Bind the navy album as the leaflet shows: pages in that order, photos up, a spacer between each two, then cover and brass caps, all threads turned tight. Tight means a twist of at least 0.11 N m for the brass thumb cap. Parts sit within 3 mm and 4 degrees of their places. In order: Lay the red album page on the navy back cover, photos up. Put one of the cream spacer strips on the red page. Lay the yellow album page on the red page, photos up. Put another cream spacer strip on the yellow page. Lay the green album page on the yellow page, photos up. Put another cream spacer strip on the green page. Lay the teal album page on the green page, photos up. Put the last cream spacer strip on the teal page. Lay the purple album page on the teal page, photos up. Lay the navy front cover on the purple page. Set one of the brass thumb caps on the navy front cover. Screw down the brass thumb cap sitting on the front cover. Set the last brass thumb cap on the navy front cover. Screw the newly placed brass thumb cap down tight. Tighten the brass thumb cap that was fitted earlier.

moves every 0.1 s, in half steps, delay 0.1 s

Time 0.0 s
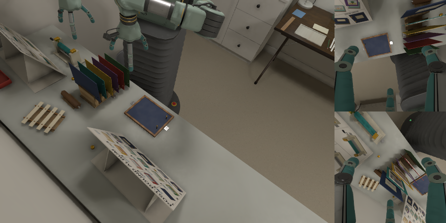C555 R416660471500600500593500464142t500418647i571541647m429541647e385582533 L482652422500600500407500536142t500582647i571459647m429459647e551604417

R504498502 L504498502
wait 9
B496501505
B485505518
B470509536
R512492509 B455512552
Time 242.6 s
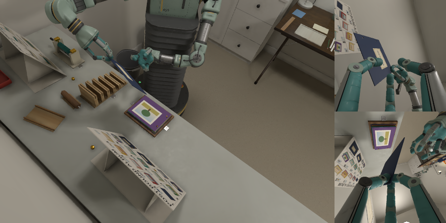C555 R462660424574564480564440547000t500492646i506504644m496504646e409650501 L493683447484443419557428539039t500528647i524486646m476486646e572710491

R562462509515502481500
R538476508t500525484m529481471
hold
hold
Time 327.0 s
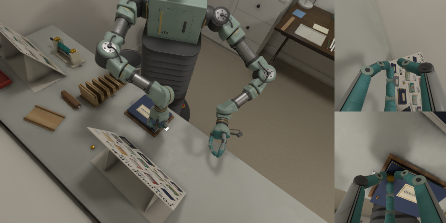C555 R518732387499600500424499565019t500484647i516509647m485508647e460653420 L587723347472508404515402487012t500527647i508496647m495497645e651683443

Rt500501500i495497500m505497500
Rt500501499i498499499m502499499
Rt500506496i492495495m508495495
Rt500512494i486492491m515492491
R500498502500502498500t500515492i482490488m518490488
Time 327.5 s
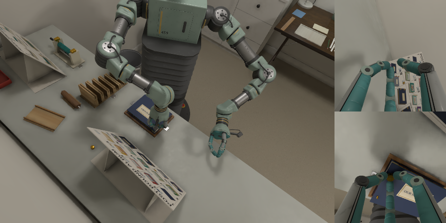C555 R518732387499600500424499565014t500485647i514508647m487507647e460653420 L587722347472508404515402487012t500527647i508496647m495497645e651683443

R498496502500512498500
R498496502500526500500t500514493i484490490
R498496502498538500500
R498496502498544500500
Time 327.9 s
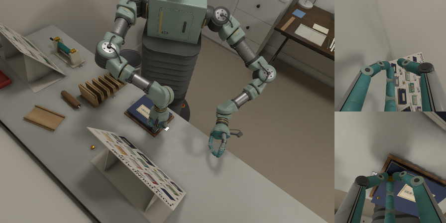C555 R518732387500600500427499569012t500486646i513507646m488506646e459653421 L587723347472508404515402487012t500527647i508496647m495497645e651683443

R498496502498546500500
R498496502500546500500
R498496502500546500500i482493490m515488490
R498496502500546500500
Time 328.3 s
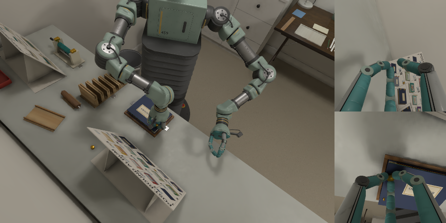C555 R518732387499600500445500584012t500486646i514505646m490508646e459655421 L587723347472508404515402487012t500527647i508496647m495497645e651683443

R498496502500546500500
R498496502500544500500i480495490m513486490
R498496502500536500500
R498496504500528500500
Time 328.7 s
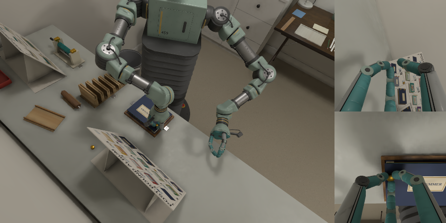C555 R518732386499600500467500594012t500487646i515505646m490509646e459656421 L587723347472508404515402487012t500527647i508496647m495497645e651683443

R498496504500520500500i480496489m513485490
R498496504500518500500
R498496504500516500500
R498496504498516500500i479497490m512484490
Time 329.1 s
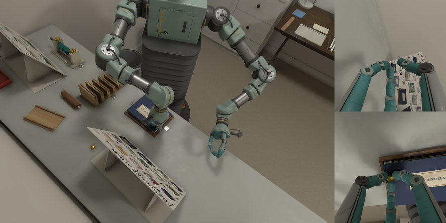C555 R518732386499600500479500598012t500486646i514505646m490508646e459656421 L587723347472508404515402487012t500527647i508496647m495497645e651683443

R498496504498516500500
R498496504500516500500
R498496502500516500500
R498496502500516500500
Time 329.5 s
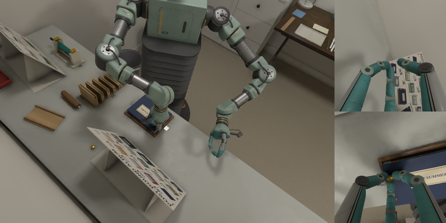C555 R518732386499600500488500599012t500486646i514505646m490508646e459657421 L587723347472508404515402487012t500527647i508496647m495497645e651683443

R498498502500500500500
Rt501514493i479498490m512483490
hold
R498496504
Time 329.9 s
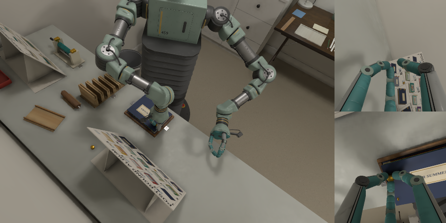C555 R518732386499600500492500600012t500486646i514506646m490508646e459657421 L587723347472508404515402487012t500527647i508496647m495497645e651683443

hold
Rt501512494i483494491m513488491
Rt500506497i491499496m505493496
Rt500499500i500501500m500501500
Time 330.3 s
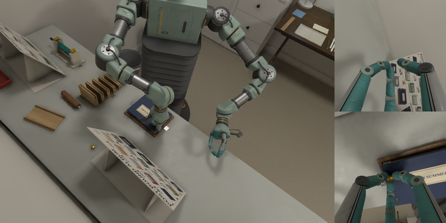C555 R518732386499600500489500599012t500486646i513506646m489507646e459657421 L587723347472508404515402487012t500527647i508496647m495497645e651683443

Rt500498500i501501500m498501500
Rt500497500i502502500m497501500
Rt500497500i503502500m496501500
Rt500492500i507505500m492504500
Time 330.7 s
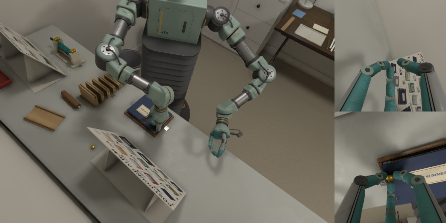C555 R518732387499600500490500599017t500483647i515507646m487509647e459657421 L587723347472508404515402487012t500527647i508496647m495497645e651683443

Ri506505500m492504500
Ri504504500m494503500
hold
hold
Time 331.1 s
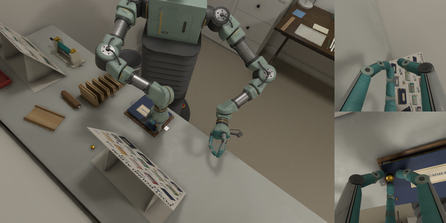C555 R518732387499600500490500599031t500476647i521511646m480512646e459657421 L587723347472508404515402487012t500527647i508496647m495497645e651683443

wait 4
R500486502
R500472502
R498458502
R498452502
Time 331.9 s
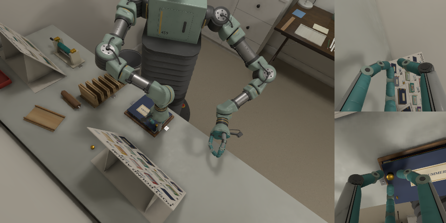C555 R518730386499600500490500599034t500475647i522512646m479513647e459656421 L587723347472508404515402487012t500527647i508496647m495497645e651683443

R498460504
hold
hold
hold
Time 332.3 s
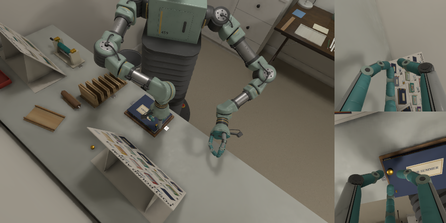C555 R518725387499600500490500599034t500475647i522512646m479513647e458652421 L587722347472508404515402487012t500527647i508496647m495497645e651683443

hold
R486496505498498500500t500501500i499500500m501499500
R469494511
R441490517496496500500
R417486522496494500500
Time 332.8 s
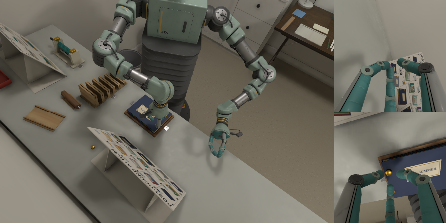C555 R516724387499600499489501599032t500476647i521512646m479512647e457652421 L587723347472508404515402487012t500527647i508496647m495497645e651683443

R391484525496492500500
R375484524496490500500
R365486520496490500500
R361490513496490500500
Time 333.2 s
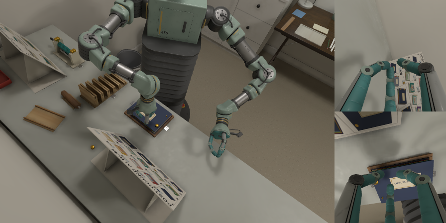C555 R500722390499600497485503599032t500476647i521512646m479512647e443649426 L587722347472508404515402487012t500527647i508496647m495497645e651683443

R362492505496490500500
R362496495496490500500
R363500485496490502500
R363504473496492502500
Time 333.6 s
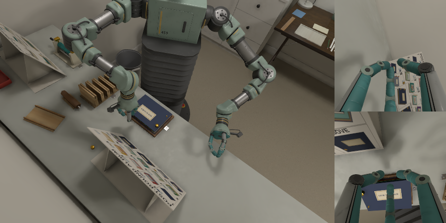C555 R479721390500600495480505598032t500476647i521512646m480512647e426647435 L587722347472508404515402487012t500527647i508496647m495497645e651683443

R368508462498492502500
R372512452498492500500
R379516440
R385522428500494500500
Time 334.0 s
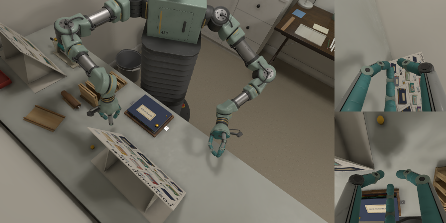C555 R459723384500600494475506597032t500476647i521512646m480512647e417647442 L587722347472508404515402487012t500527647i508496647m495497645e651683443

R400524415502496500500
R416528406504496500500
R442526405504496500500
R466524410506498500500
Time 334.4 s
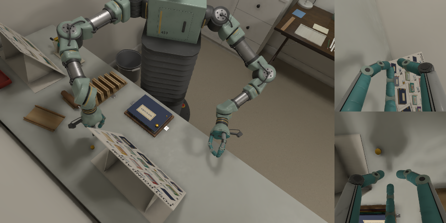C555 R444727371500600495473505596032t500476647i521512646m480512647e420650440 L587722347472508404514402487012t500527647i508496647m495497645e651683443

R488518423506498500500
R501514442506500500500
R508508464
R507502482
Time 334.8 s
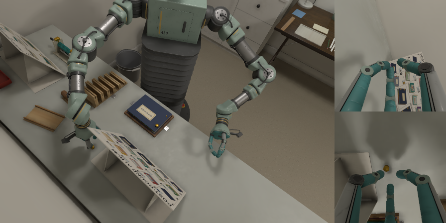C555 R441731359501600499472501596032t500476647i521512646m480512647e435655430 L587723347472508404515402487012t500527647i508496647m495497645e651683443

R502498496500500502500
R500496502
hold
hold
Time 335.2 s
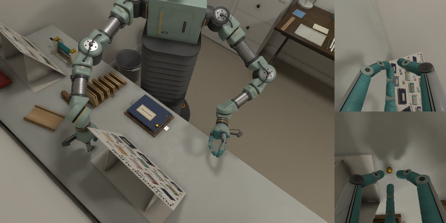C555 R442731357500600500472500596032t500476647i521512646m480512647e441657427 L587722347472508404515402487012t500527647i508496647m495497645e651683443

hold
hold
hold
R502496508
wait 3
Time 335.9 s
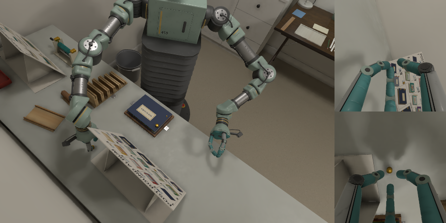C555 R442731357500600500472500596032t500476647i521512646m480512647e441657427 L587723347472508404515402487012t500527647i508496647m495497645e651683443

hold
R502504504
R502512504
R502526502
R502536502
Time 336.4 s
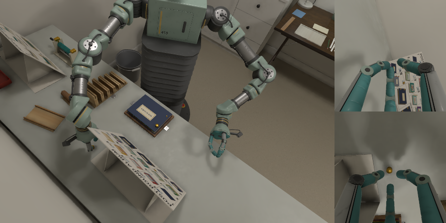C555 R442732357500600500472500596032t500476647i521512646m480512647e441657427 L587722347472508404515402487012t500527647i508496647m495497645e651683443

R502542502
R502542502
R502532504
R500524506
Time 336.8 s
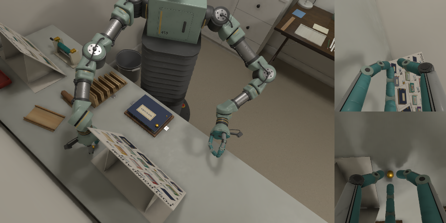C555 R442737357500600500472500596032t500476647i521512646m480512647e445662426 L587723347472508404515402487012t500527647i508496647m495497645e651683443

hold
hold
hold
hold
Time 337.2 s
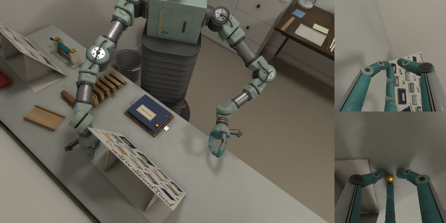C555 R442741356500600500472500596032t500476647i521512646m480512647e448664425 L587722347472508404515402487012t500527647i508496647m495497645e651683443

R502498506
hold
hold
hold
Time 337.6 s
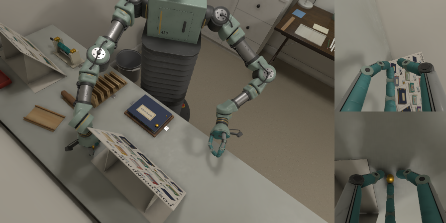C555 R442741356500600500472500596032t500476647i521512646m480512647e448665425 L587722347472508404515402487012t500527647i508496647m495497645e651683443

Rt500504500i497498500m503498500
Rt500505500i496498500m504497500
Rt500505500i496498500
Rt500505500i496498500m504497500
Rt500505500i496497500m504498500
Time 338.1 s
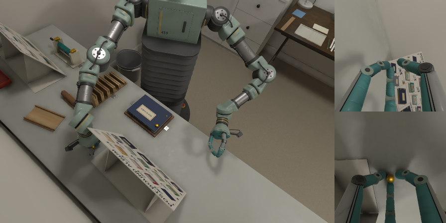C555 R442741356500600500472500596024t500481647i518511646m483510646e448665425 L587722347472508404515402487012t500527647i508496647m495497645e651683443

Rt500505500i496497500m504498500
Rt500505500i496497500m504498500
Rt500503500i498499500m504497500
Rt500503498i495497497m505497497
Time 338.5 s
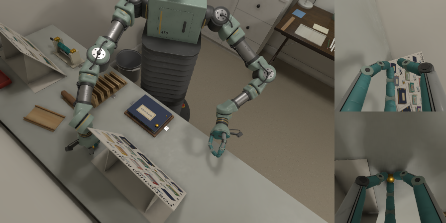C555 R442741356500600500472500596016t500486647i514508647m486508647e448664425 L587722347472508404515402487012t500527647i508496647m495497645e651683443

Rt500507496i490494494m510494494
Rt500511494i486492491m514492491
Ri487493493m513493493
Rt500510495m512493493
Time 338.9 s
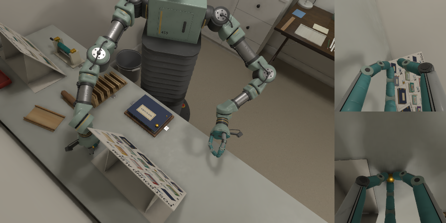C555 R442741356500600500472500596013t500487646i513507646m487507646e448665425 L587723347472508404515402487012t500527647i508496647m495497645e651683443

hold
Ri487494493
hold
hold
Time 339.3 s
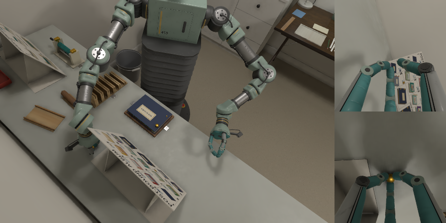C555 R442741356500600500472500596012t500487646i513507646m487507646e448665425 L587722347472508404515402487012t500527647i508496647m495497645e651683443

hold
hold
R502496510
hold
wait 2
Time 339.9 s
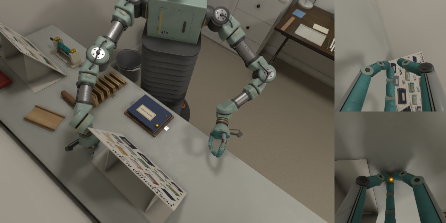C555 R442741356500600500472500596012t500487646i513507646m487507646e447664425 L587722347472508404515402487012t500527647i508496647m495497645e651683443

hold
R500488508
R500478510
R497462518500500498500
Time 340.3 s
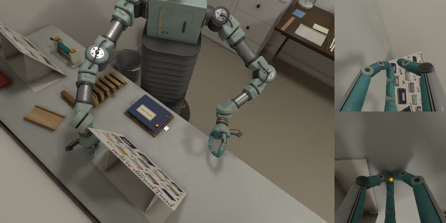C555 R442741357500600500472500596012t500487646i513507646m487507646e447664425 L587723347472508404515402487012t500527647i508496647m495497645e651683443

R497450530
R498444552502500496500
R500444574504500494500
R513446597504498494500
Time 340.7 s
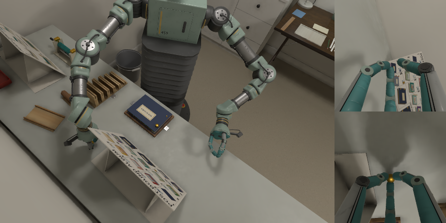C555 R442735359501600500472500596012t500487646i513507646m487507646e438658429 L587723347472508404515402487012t500527647i508496647m495497645e651683443

R531448612504498492500
R559452615504498492500
R583454608504498492500
R606460593
